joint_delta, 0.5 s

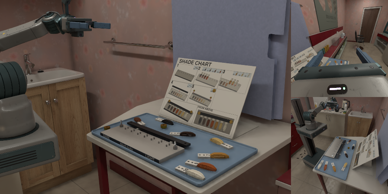R joints -105 85 -116 131 6 39 -125, 398 35 456, 43 -90 -7, -90 -43 7, 110. Torso joints 542. Base. Camera -50 -1037 510, 49 83 -27, 85 -52 -5

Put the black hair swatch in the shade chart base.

R424356545595528257455449 B500500500
